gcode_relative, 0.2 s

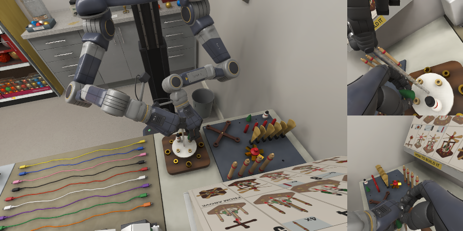R 503 38 233, -42 49 -77, 76 65 0, 1, tips 14 39 124, 24 54 125, 6 55 126, -10 43 56, -22 42 51. L 486 77 93, 8 4 -100, -92 -38 -9, 12, tips 14 -34 125, 24 -61 126, 6 -61 125, -10 -43 56, -22 -42 51. Base. Camera 883 -16 708, -65 5 -76, 19 98 -9

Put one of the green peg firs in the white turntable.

T1 G91 G1 X0.0 Y0.0 Z0.0 A0.0 B0.0 C0.0 S0.0
T1 M100 (thumb) 0.4 1.1 -0.3
T2 G91 G1 X0.0 Y0.0 Z0.0 A0.0 B0.0 C0.0 S0.0
